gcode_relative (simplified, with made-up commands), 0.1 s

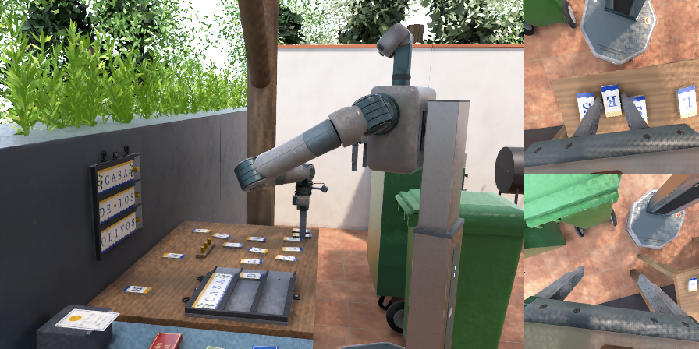R 345 -416 1036, 0 0 -100, 0 100 0, 128. L 391 70 815, 0 0 -100, -44 90 0, 46. Base. Camera -401 1556 1367, 55 -82 -18, -83 -56 1

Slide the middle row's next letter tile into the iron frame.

T2 G91 G1 X0.0 Y0.0 Z0.0 A0.0 B0.0 C0.0 S5.8
